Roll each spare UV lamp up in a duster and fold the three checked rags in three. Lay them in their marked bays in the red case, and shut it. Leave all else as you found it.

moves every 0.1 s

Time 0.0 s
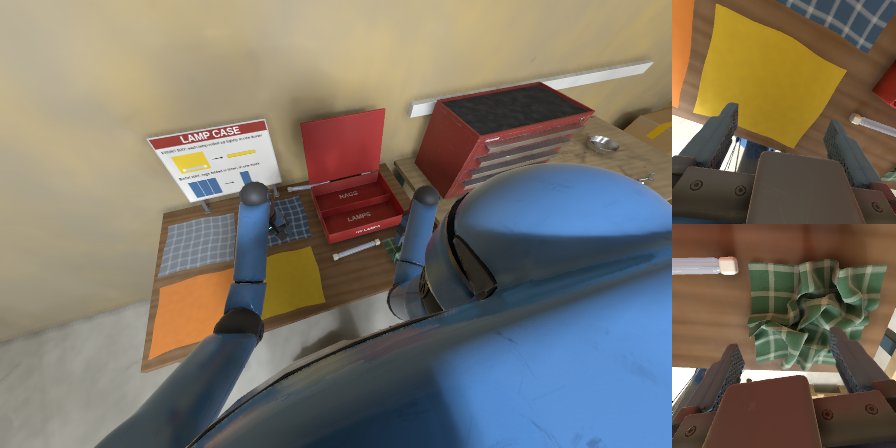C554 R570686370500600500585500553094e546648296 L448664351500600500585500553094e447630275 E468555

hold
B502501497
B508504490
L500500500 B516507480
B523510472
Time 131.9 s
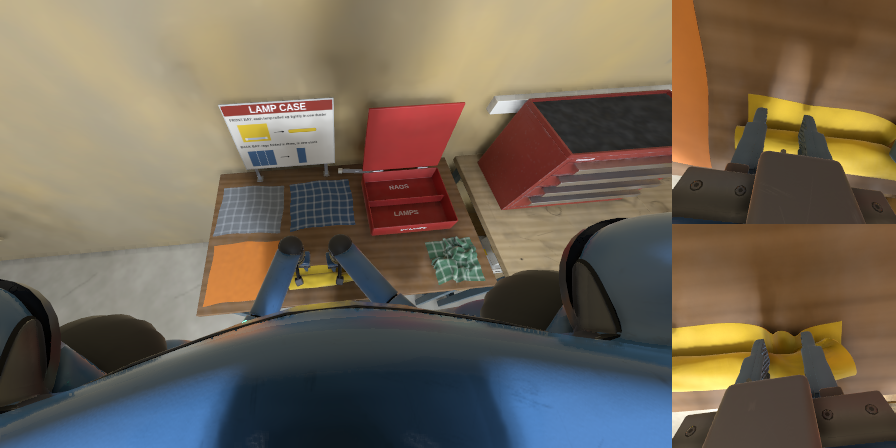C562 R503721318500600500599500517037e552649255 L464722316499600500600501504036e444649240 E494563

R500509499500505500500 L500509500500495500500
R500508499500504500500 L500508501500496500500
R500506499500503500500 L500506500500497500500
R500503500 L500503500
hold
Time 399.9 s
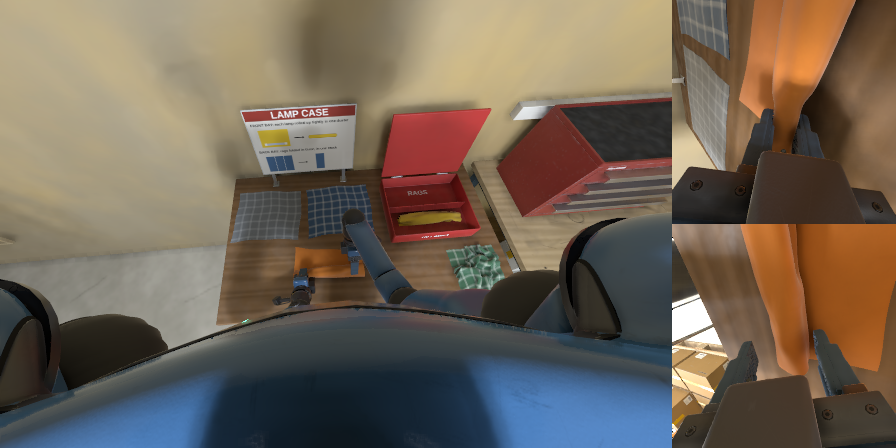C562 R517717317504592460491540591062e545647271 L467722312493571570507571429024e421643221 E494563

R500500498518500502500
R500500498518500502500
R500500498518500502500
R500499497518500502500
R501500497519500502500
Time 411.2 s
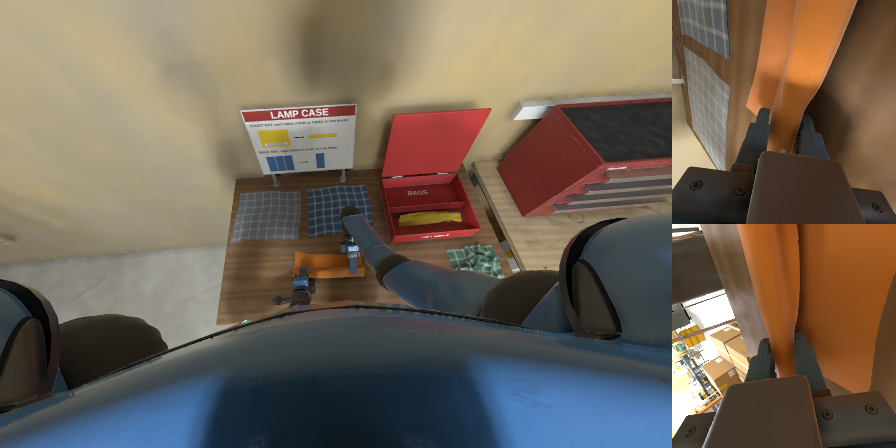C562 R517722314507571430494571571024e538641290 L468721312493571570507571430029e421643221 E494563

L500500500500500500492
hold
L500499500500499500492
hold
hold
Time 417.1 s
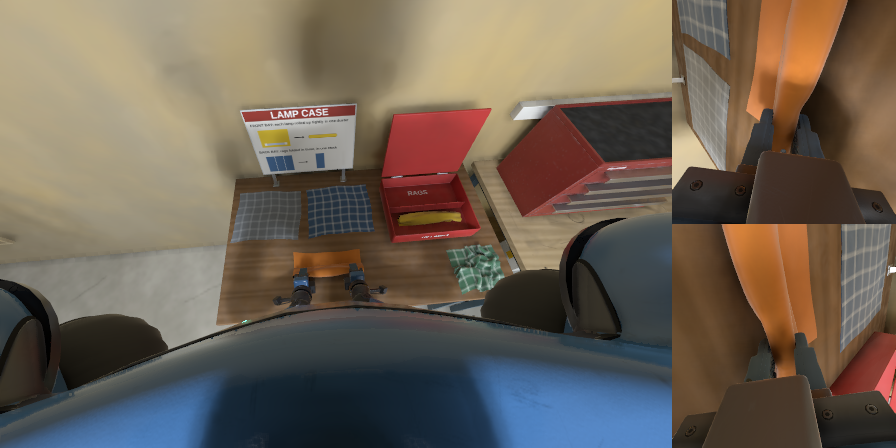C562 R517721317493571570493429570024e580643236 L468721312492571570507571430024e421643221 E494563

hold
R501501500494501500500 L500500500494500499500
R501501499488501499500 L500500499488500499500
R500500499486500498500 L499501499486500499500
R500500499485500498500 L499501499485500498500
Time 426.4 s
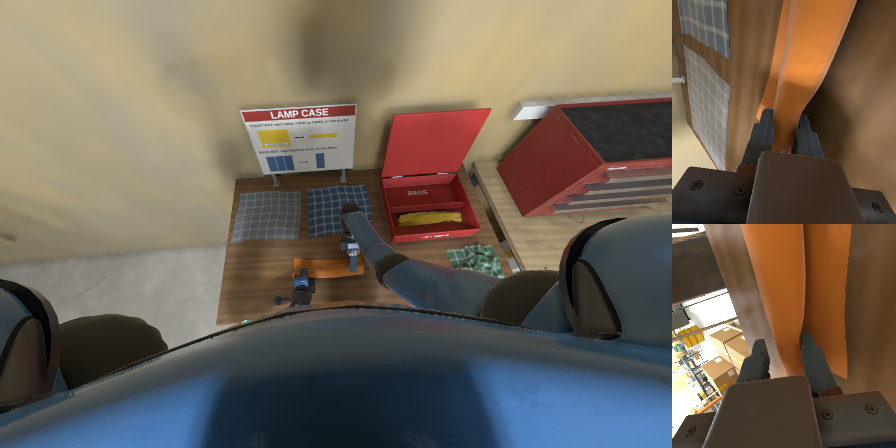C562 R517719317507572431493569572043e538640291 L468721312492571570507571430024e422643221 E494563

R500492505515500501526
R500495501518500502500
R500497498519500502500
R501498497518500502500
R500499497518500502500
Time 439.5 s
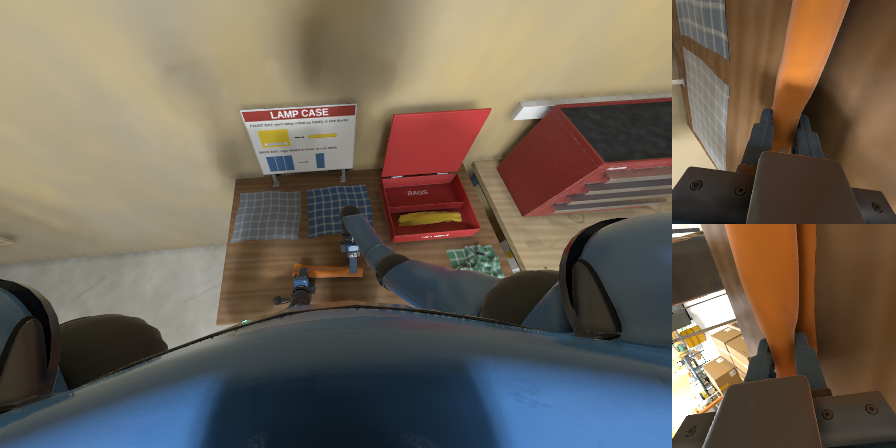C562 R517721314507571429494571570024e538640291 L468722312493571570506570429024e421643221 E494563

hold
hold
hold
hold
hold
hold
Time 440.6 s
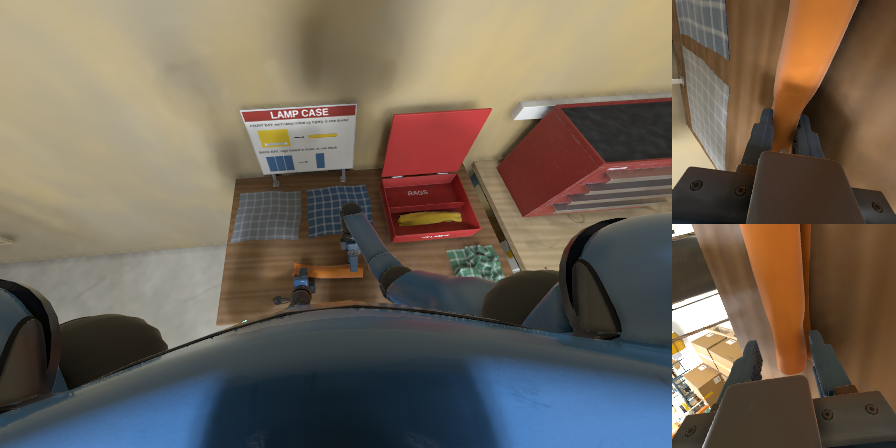C562 R517717317506581442492559581059e541644283 L468722311493571570507570429024e422643220 E494563

R500497498518500502500
R501499497518500502500
R500499498518500502500
R500499498518500502500
R500499498518500502500
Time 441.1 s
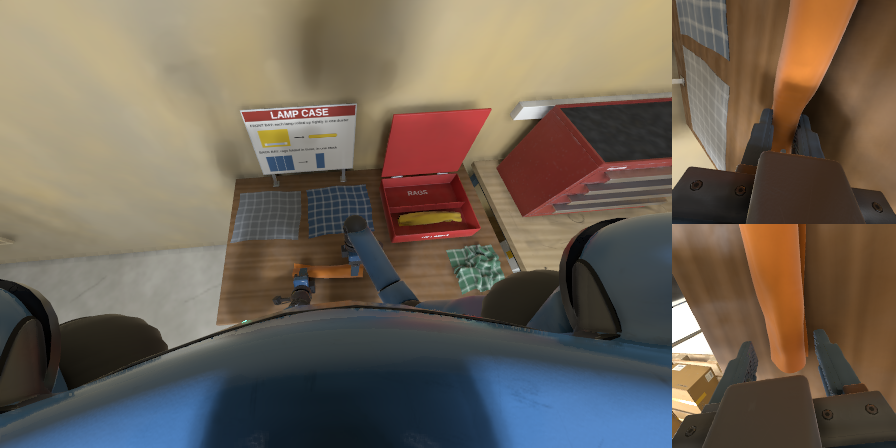C562 R517717316503596473491527596062e549649262 L468722312493571570507570429024e422643221 E494563

R501500498518500502500
R500500497518500502500
R500500497519500502500
R500500497519500502500
R500500498518500502500
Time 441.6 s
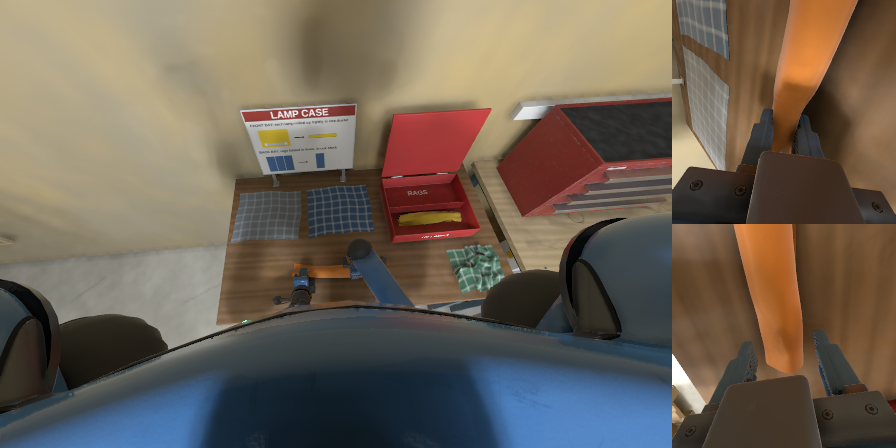C562 R517716315499600509490491599062e558648244 L468722312493571570507570429024e422643221 E494563

R501501498518500502500
R501501498518500502500
R500501498518500502500
R500501498519500502500
R501501498519500502500
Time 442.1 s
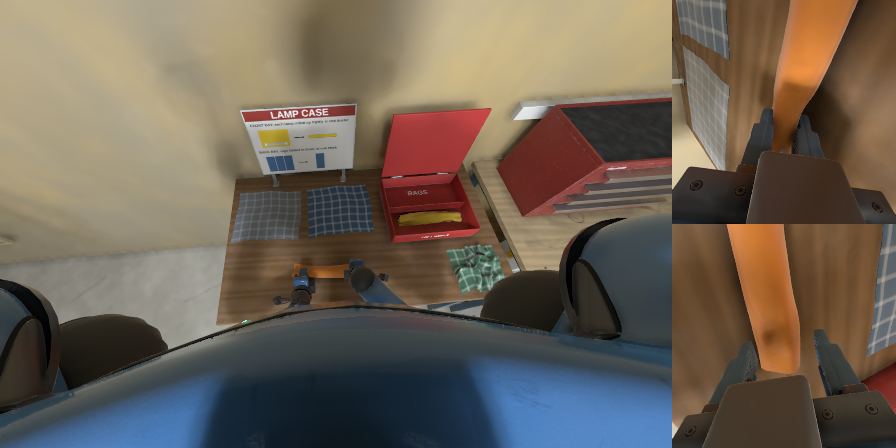C562 R517717314496590543491457590062e571644233 L468722312493571570507570429024e422643221 E494563

R501504500518500502500
R500507502518501502492
R500507504518501502500
R500506505517500502500
R499506505511500501492
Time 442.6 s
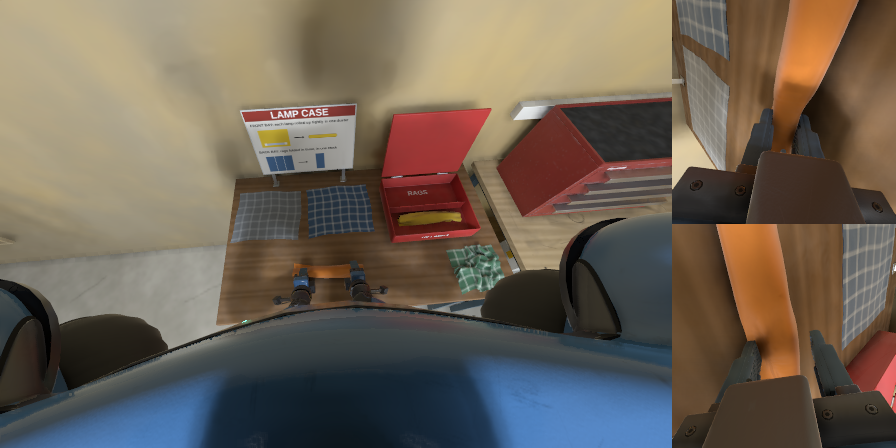C562 R517720315493572569493430571048e581642235 L468722312493571570507570429024e422643221 E494563

R499505505
R500502504500500500492
R501502501
R500501500500500500500
R500500500
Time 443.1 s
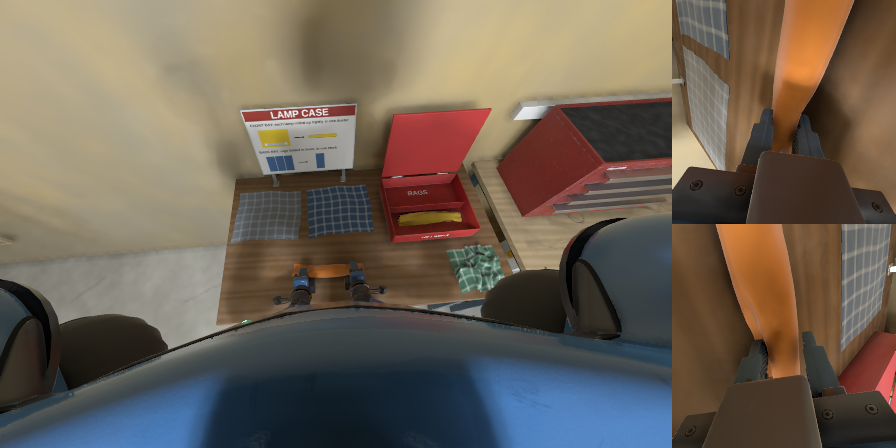C562 R517722317493571570493429570040e580643236 L468722312493571570507570429024e422643221 E494563

R500499500500500500492
hold
R500500500500500500492
hold
R500500500500500500492
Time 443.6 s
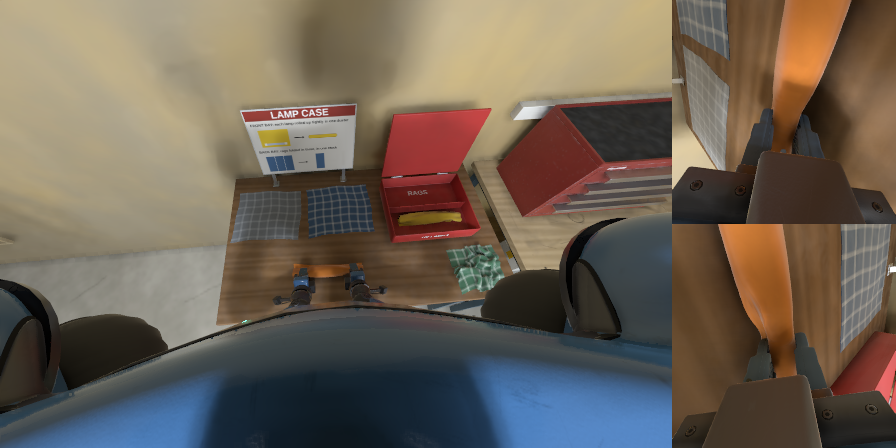C562 R517721317493571570493429570024e580643236 L468721312493571570507570429024e422643221 E494563

hold
R500500500500500500492
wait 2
R501500500494501499500 L500500499494500500500
R501500500488501499500 L500500499488500499500
R500500499485500499500 L500500499485500498500
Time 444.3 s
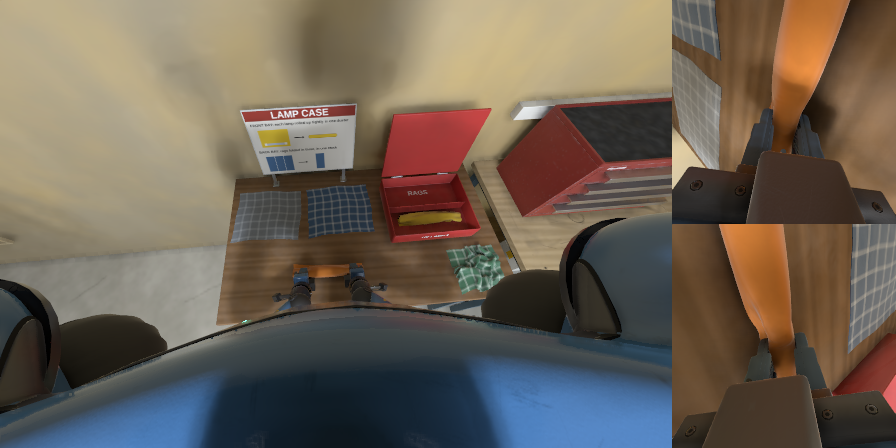C562 R517722317494579561493438578024e578643234 L468722312493579561508561421024e424643220 E494563

R500501499483500498500 L499501499484500498500
R500501499482500498500 L500500499483500499500
R500500499482500498500 L500500499482500499500
R500500499481500498500 L501500499481500498500
R500500499481500498500 L500500499481500498500
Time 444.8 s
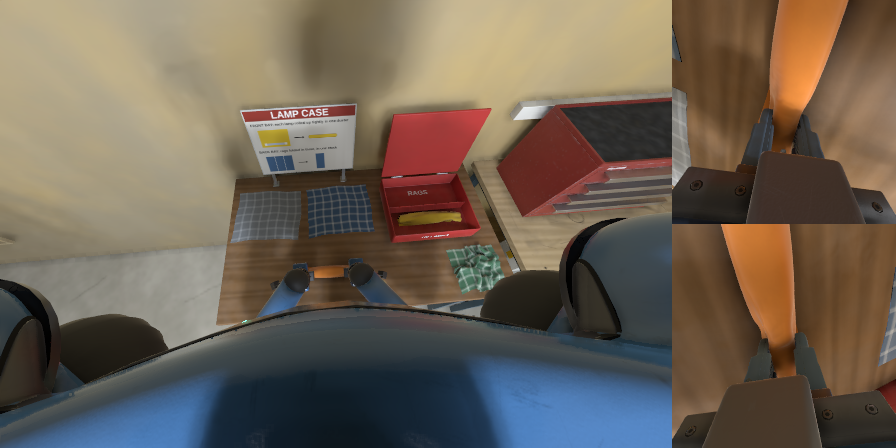C562 R517722316496595531491469594024e568646236 L468722311496595531509531405024e434646223 E494563

R500500499481500498500 L500500499481500498500
R500500499482501498500 L500500499482500498500
R500500499483501498500 L500500499483500499500
R500500499483500498500 L500500499483500499500
R500500499484500498500 L500500499484500499500
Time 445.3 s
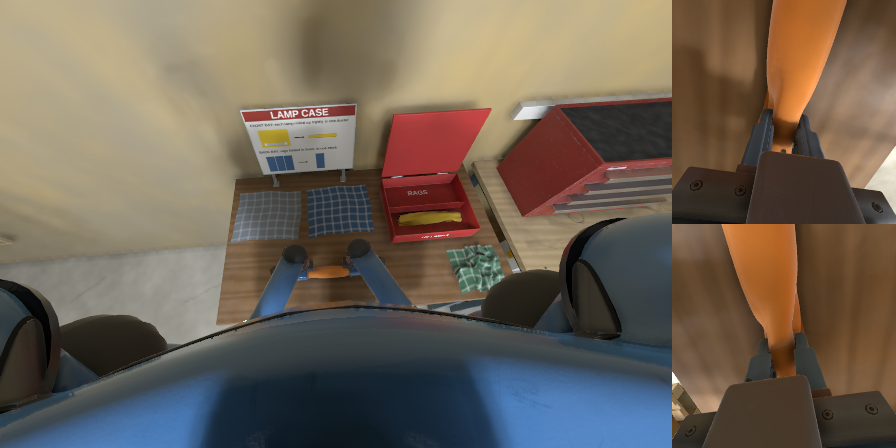C562 R517722315500600498490502600024e557649247 L468722310500600498510498400024e442649236 E494563

R500499499486500498500 L500499499486500499500
R500499500492500499500 L501499500492500499500
hold
hold
L500499498
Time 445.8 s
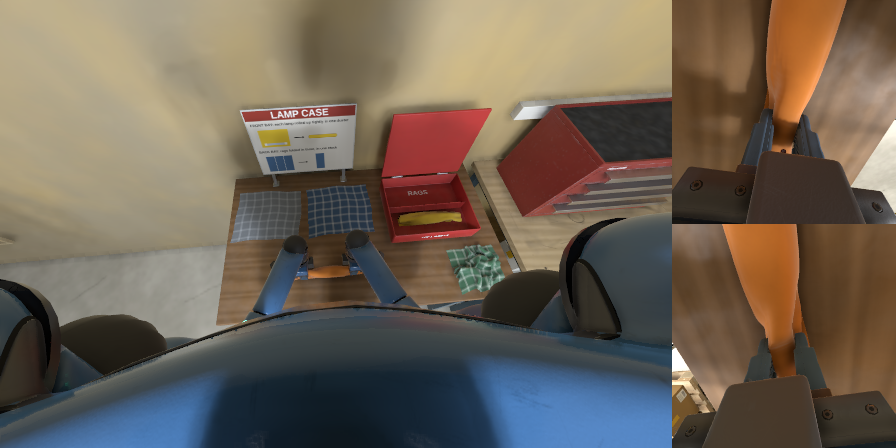C562 R517722315501599488490512599024e553649253 L468722310501599488510488401024e444649242 E494563

hold
L500500500
hold
R501493501 L501493502
R502484502 L502483502
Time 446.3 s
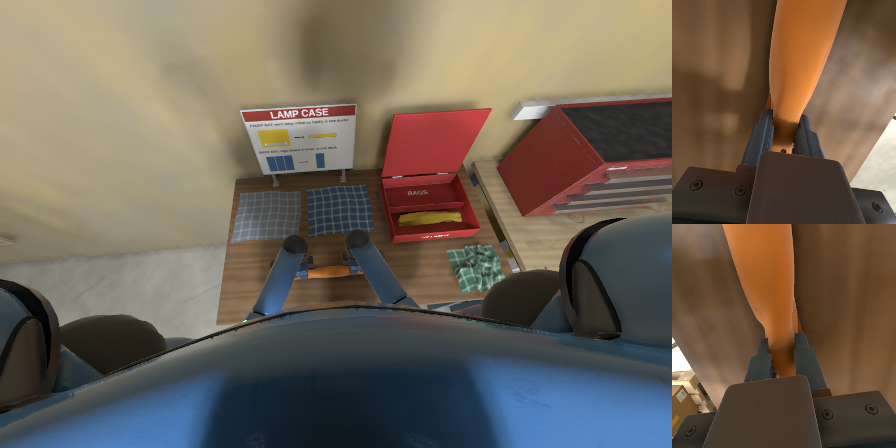C562 R517720315501599488490512599024e553649252 L468720310501599488510488401024e444649242 E494563

R503478504 L503478504
R503476506 L503476505
R504477508 L504476508
R505478510 L505478510
R506479513 L507479513
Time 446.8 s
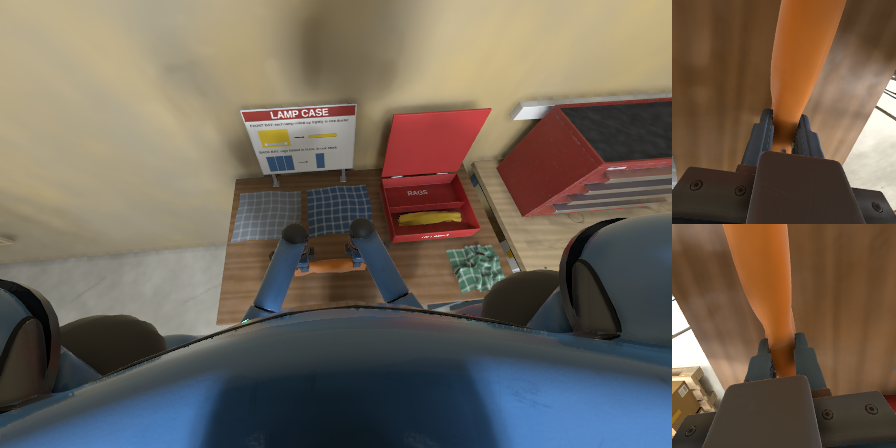C562 R520707320501599488490512599024e553649253 L470707315501599488510488401024e445649245 E494563

R507480515 L508480515
R508480518 L509480518501500500500
R509481520501500500500 L510480520
R510482523502500500500 L510481522501500500500
R511483525 L511483524502500500500
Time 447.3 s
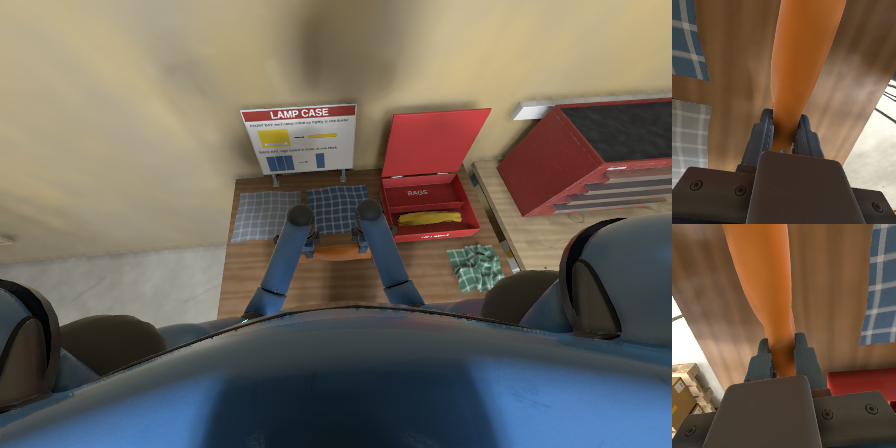C562 R525697331500599490490510599024e550649261 L475696326500599490510490401024e449648256 E494563

R512485526502500500500 L512486526
R512488527 L512488527502500500500
R512490527502501500500 L512489527
R512492527503500500500 L512491526502500500500
R511494525 L511494525502500500500
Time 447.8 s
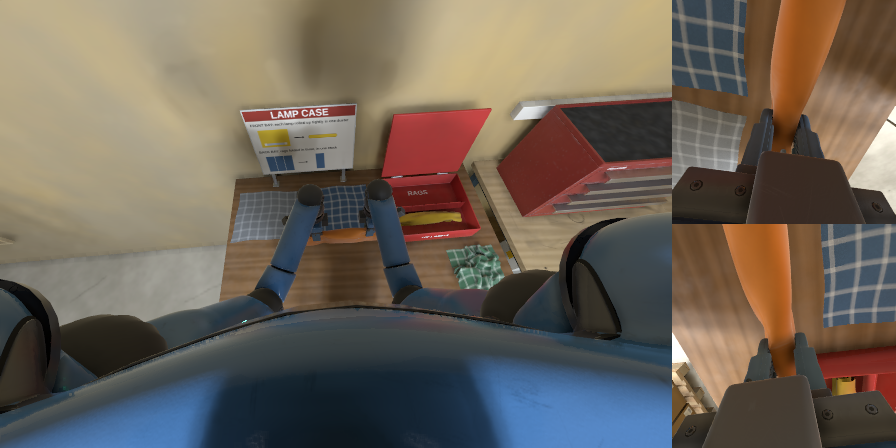C562 R531691345500600493490507599024e548647271 L482691340500600493510493401024e454645269 E494563

R510495522502501500500 L510496522502500500500
R506497514 L507497514
R502499505 L502498505501500500500
L500499500
hold
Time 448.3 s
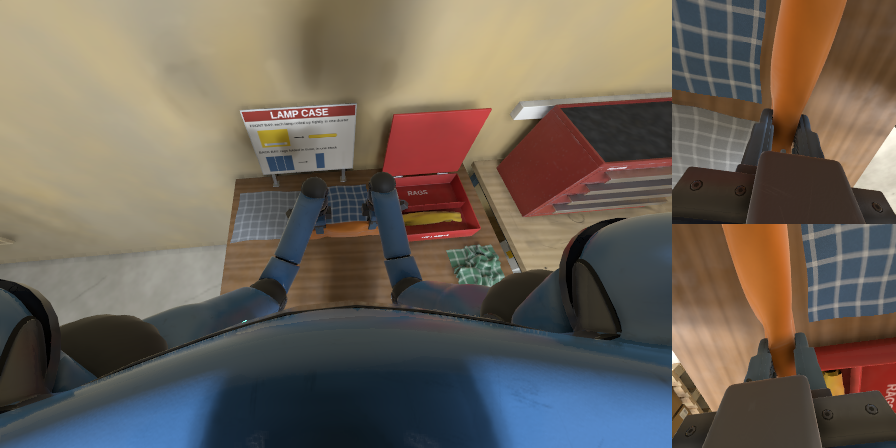C562 R534690351500600495490505599024e548646276 L484690346500600495510495401024e456643275 E494563

hold
hold
hold
B500498500
B500489500
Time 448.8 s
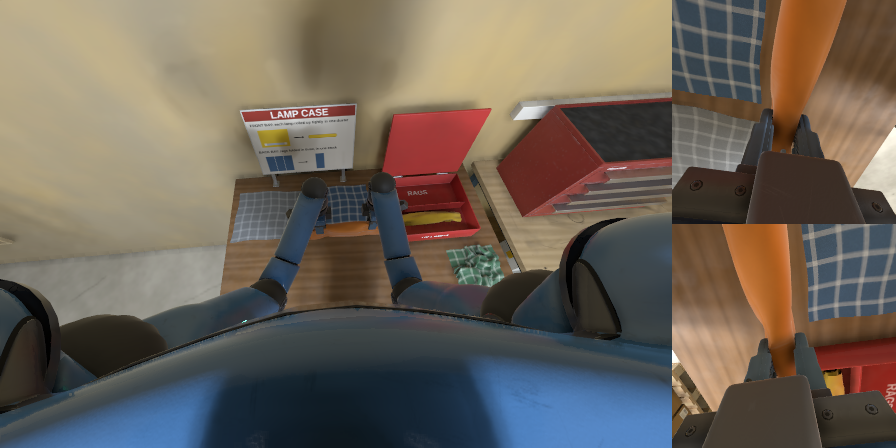C562 R534690350500600495490505599024e548646276 L485690345500600495510495401024e457643274 E494563

B501478500
B501473500
B500479500
hold
B500499500
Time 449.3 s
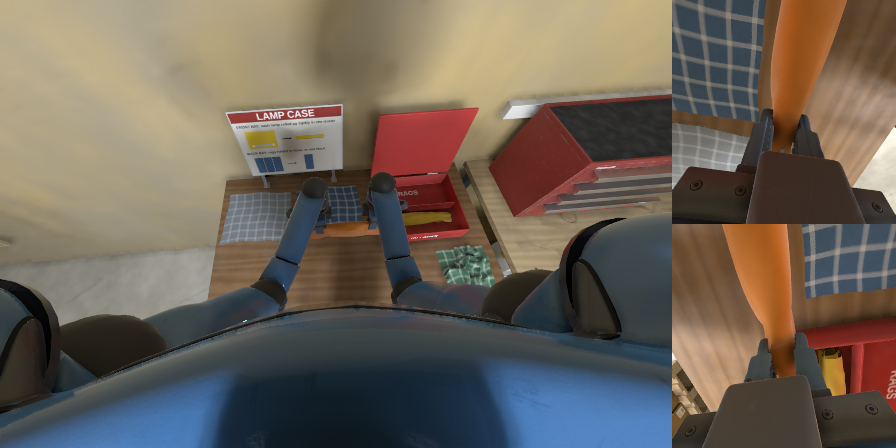C562 R532691350499600494490505599024e544646276 L482690345499600494510495401024e452643274 E494563

hold
B500501500
B500499500
B500496500
B500495500
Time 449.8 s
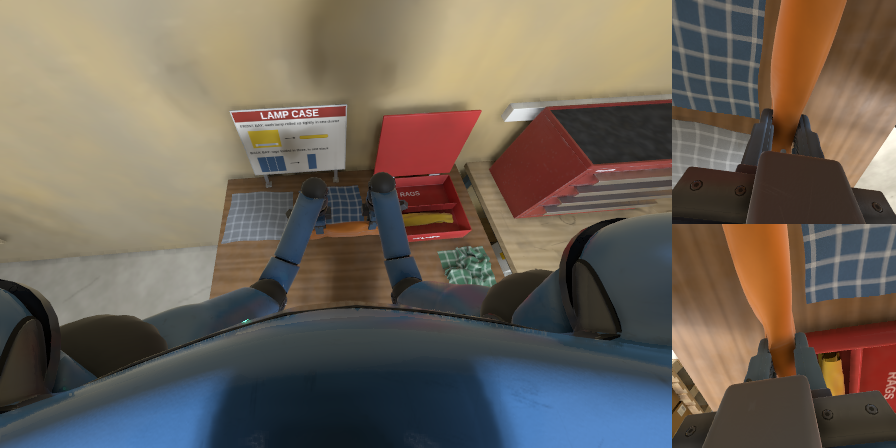C562 R534690351500600495490505599024e548646276 L485690346500600495510495401024e457643275 E494563

B500494499
B501495499
B501495500
B500495501
B500494501
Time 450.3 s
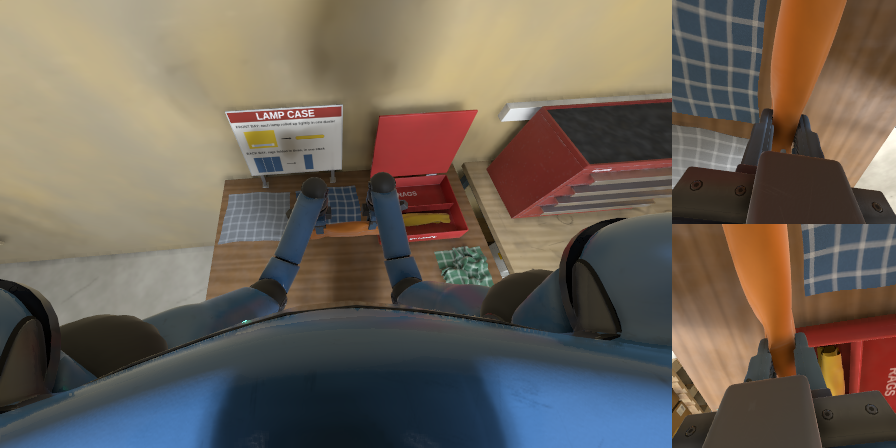C562 R534690350500600495490505599024e549646276 L485690345500600494510495401024e457643275 E494563

B500493500
B500493499
B500492499
B500492500
B500491501
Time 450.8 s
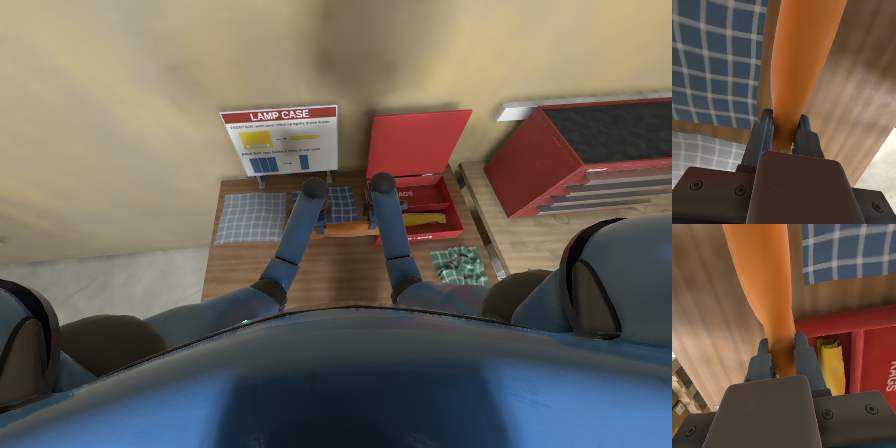C562 R534690351500600495490505599024e547646276 L484690345500600495510495401024e456643275 E494563

B500491500
B501491500
B501491500
B500490500
B500490500
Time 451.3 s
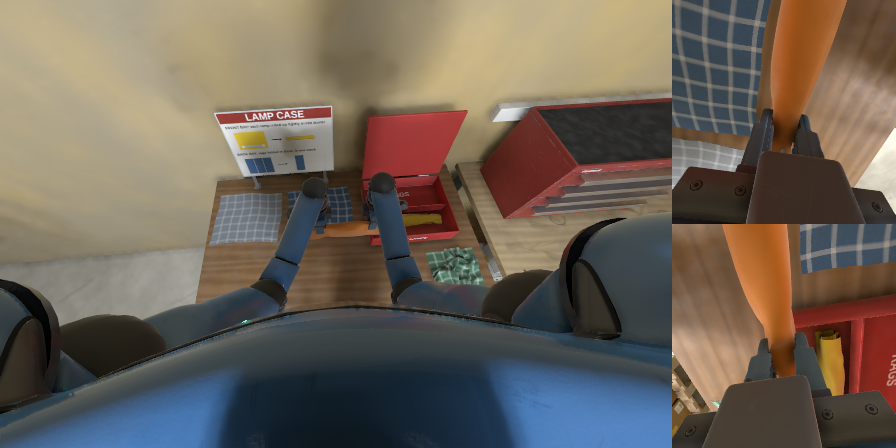C562 R534690350500600495490505599024e547646276 L484690345500600494510495401024e456643274 E494563

B500490500
B500490500
B500489500
B500489500
B500489500
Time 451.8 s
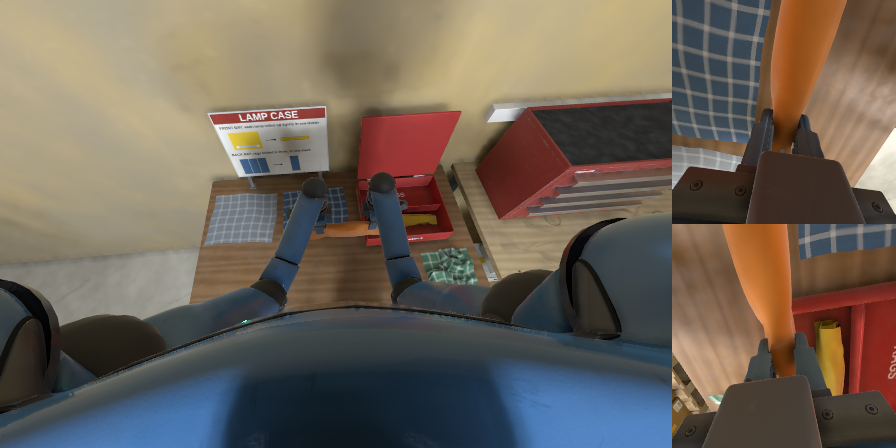C562 R534690351500600495490505599024e548646276 L484690346500600495510495401024e456643275 E494563

B501489499
B501489499
B500490500
B500490501
B500489500
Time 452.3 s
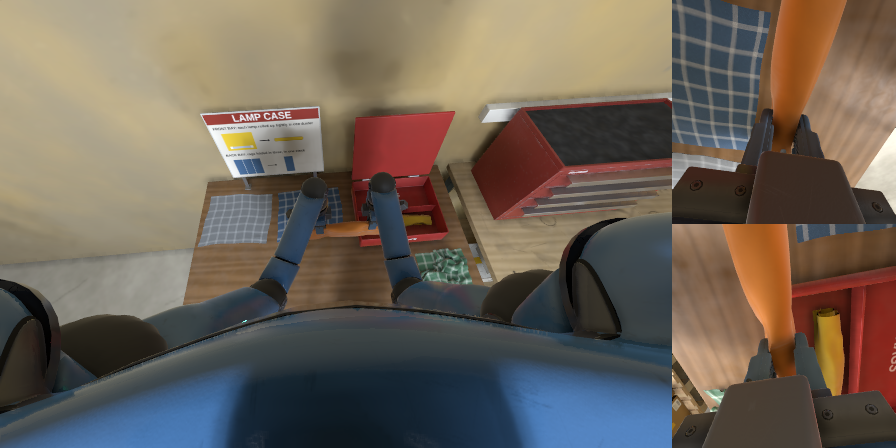C562 R534690350500600495490505599024e547646276 L484690345500600495510495401024e456643274 E494563

B500489500
B500490500
B501490500
B501490500
B500491500
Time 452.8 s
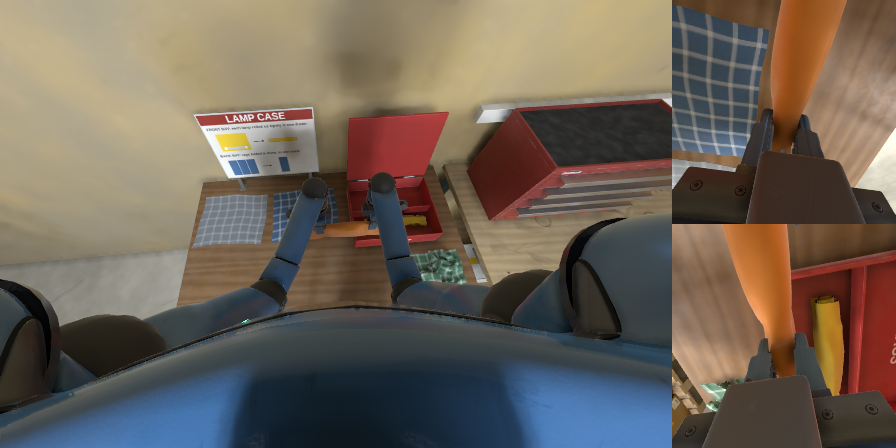C562 R534690350500600495490505599024e547646276 L484690345500600495510495401024e456643275 E494563

B500491500
B500491500
B500492500
B500492500
B500493500
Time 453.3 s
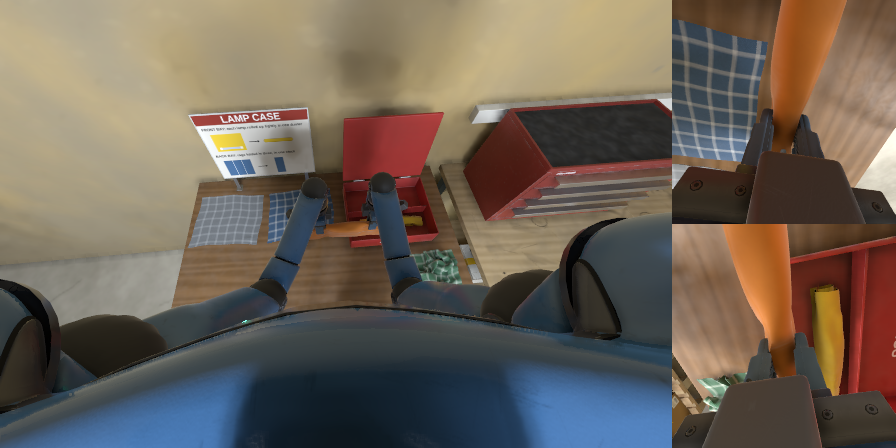C562 R534690351500600495490505599024e547646276 L484690346500600495510495401024e456643275 E494563

B500493500
B500494499
B501494500
B501494500
B500495500
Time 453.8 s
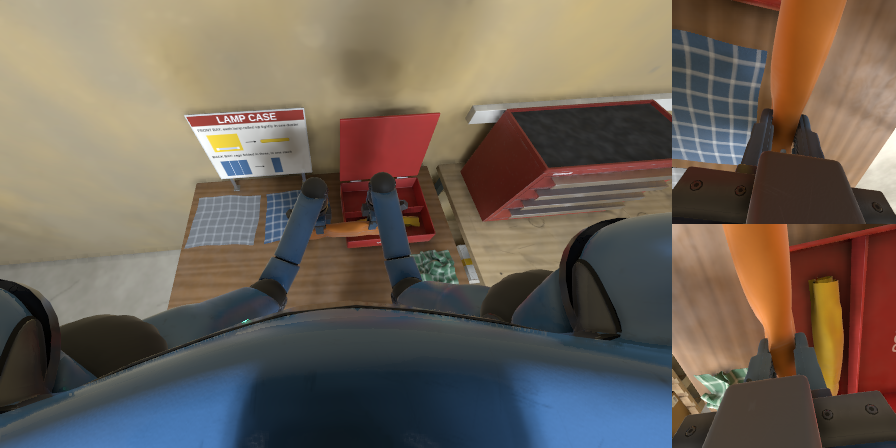C562 R534690351500600495490505599024e548646276 L484690346500600495510495401024e456643275 E494563

B500496500
B500496500
B500496500
hold
B500498500
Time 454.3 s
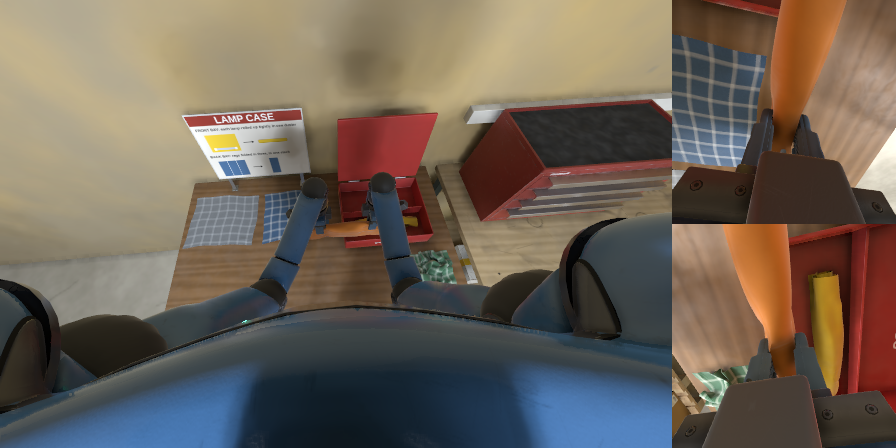C562 R534690351500600495490505599024e548646276 L484690346500600495510495401024e456643275 E494563

hold
hold
B500498500
B500489500
B501476500
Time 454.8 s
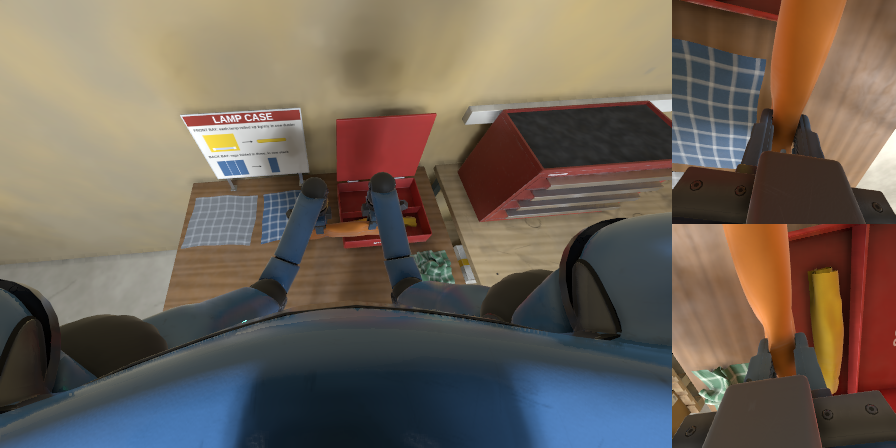C562 R535690351501600495490505599024e549646276 L485690346501600495510495401024e457643275 E494563

B501465500
B501456499
B501452499
B501451500
B501455500
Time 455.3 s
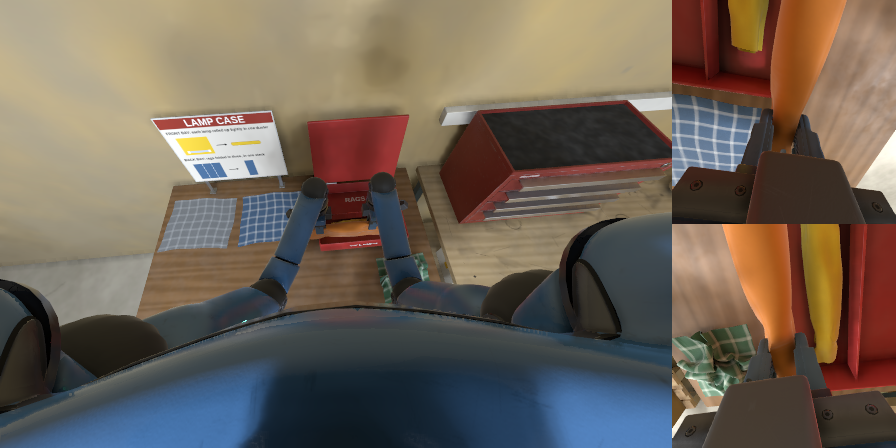C562 R533690350499600495490505599024e544646276 L483690345499600494510495401024e452643274 E494563

B501463500
B501474500
B500486500
hold
hold
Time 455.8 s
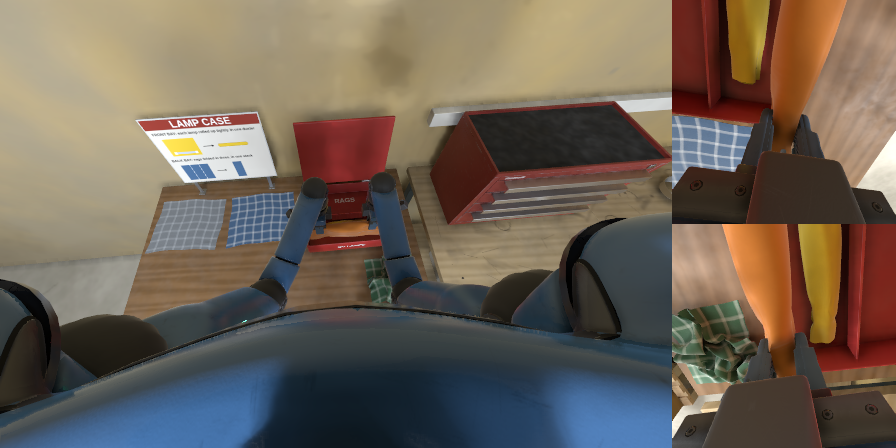C562 R533690350500600495490505599024e547646276 L484690345500600494510495401024e456643274 E494563

hold
hold
hold
hold
hold
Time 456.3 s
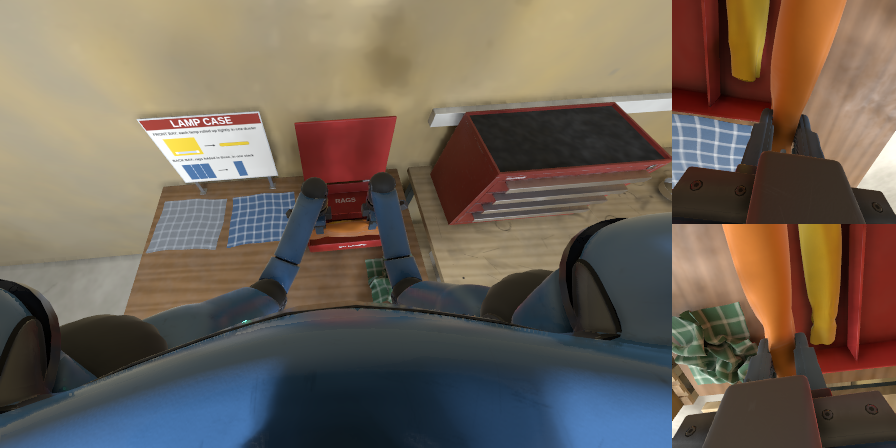C562 R533690350500600495490505599024e547646276 L484690345500600495510495401024e456643274 E494563

hold
hold
hold
hold
hold
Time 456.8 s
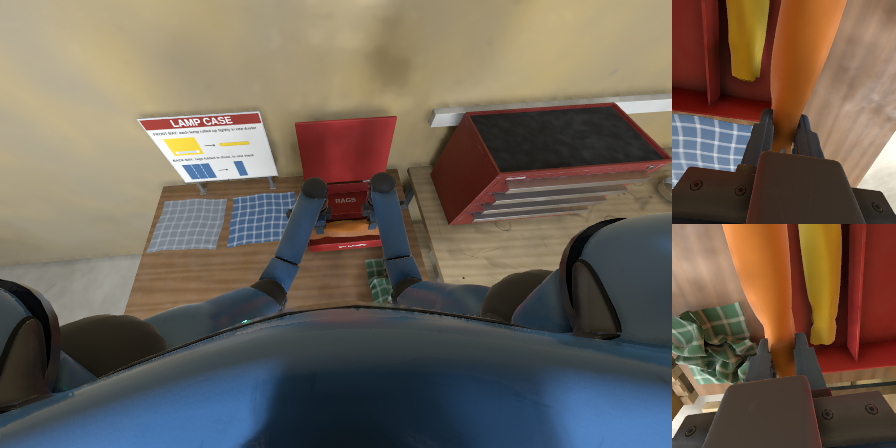C562 R534690351500600495490505599024e548646276 L484690346500600495510495401024e457643275 E494563

hold
R503502504 L503502503
R505505507499500500500 L505505507499500500500
R506507509 L506507509
R506508510499501500500 L506508510499500499500
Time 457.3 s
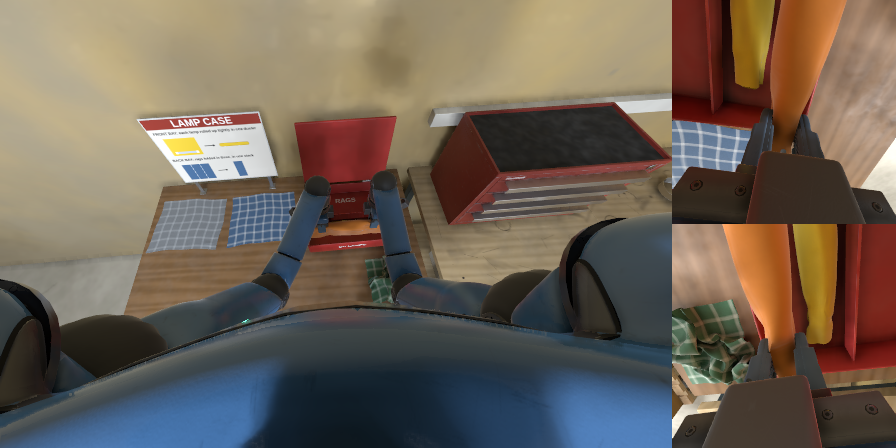C562 R536693354500600493490507599024e548646279 L486693349500600493510493401024e458641278 E494563

R507509511498500500500 L507509510499500499500
R507510510 L507510509498500500500
R506511508499501499500 L506511508
R506512507498500499500 L506511506499500500500
R505513505498500500500 L505513504498500499500
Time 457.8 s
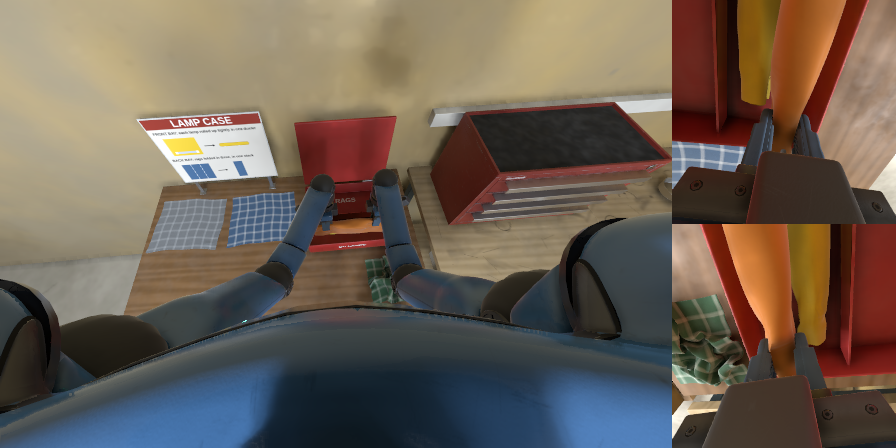C562 R539699359500599490490510599024e548644285 L490699353500599490510490401024e460638284 E494563

R504514504 L504514504498500499500
R503516503498501499500 L503515503498500500500
R503517502 L503517502498500500500
R503517501498500500500 L503518501498500500500
R502518501498500500500 L502517500498500499500
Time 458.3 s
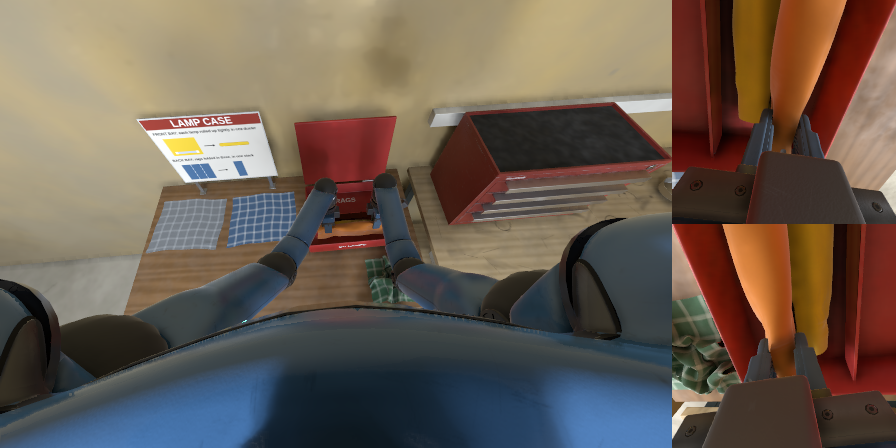C562 R541709360501599486490514598024e549642288 L492708354501599485510485402024e463635289 E494563

R501517500498501500500 L501516500
R500515498498501500500 L500516498499500500500
R501514495 L501514495498500500500
R501513493498500499500 L501513492498500500500
R501511491 L501511491498500500500
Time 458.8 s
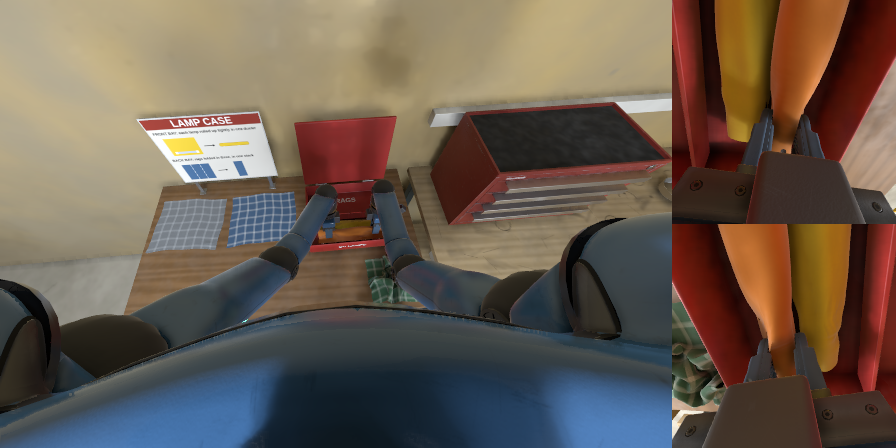C562 R541717358501598482490518598024e548642290 L492717352501598482510482402024e464632293 E494563

R501509491498501500500 L501509491
R501508491498501500500 L501508491499500499500
R500507492498500500500 L500507492498500499500
L500504495
hold
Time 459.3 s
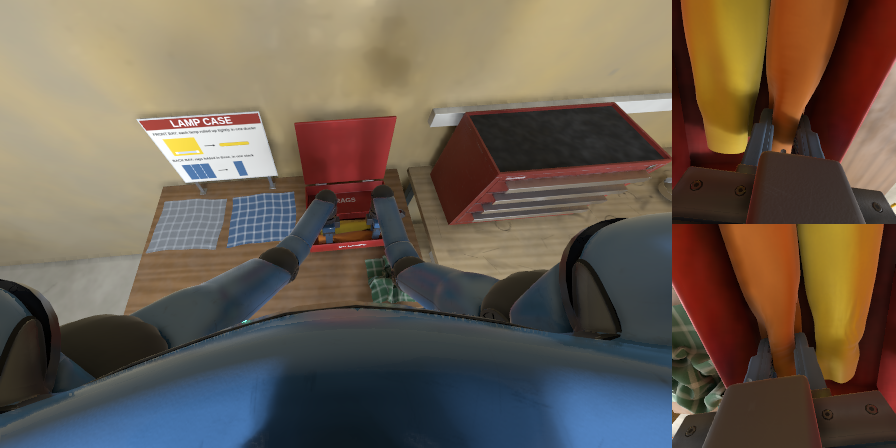C562 R542721354501598479490521597024e549642289 L492721349502598479510479403024e464633292 E494563

hold
hold
hold
hold
R500500499 L501499499
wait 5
R500502498 L501502498
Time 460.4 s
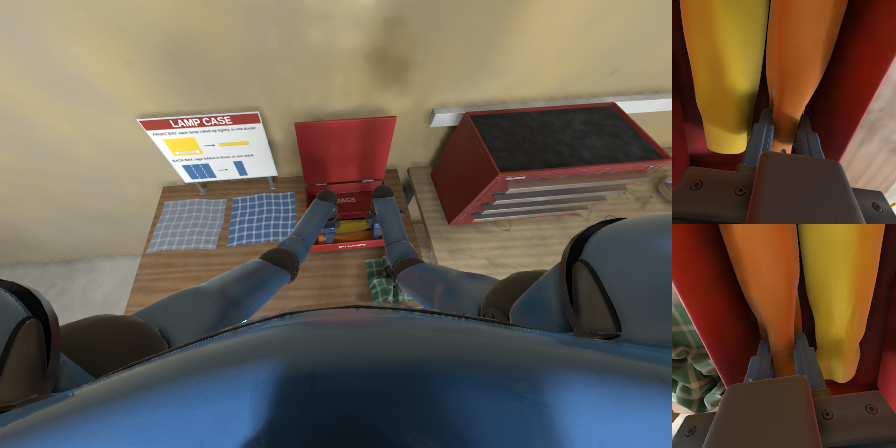C562 R542721354501598479490521597024e549642289 L493720348502598479510479403024e464633292 E494563

R500504497 L501504497
R500504496 L501504496
R500504496 L501503496
R500504496 L501503497
L501503498
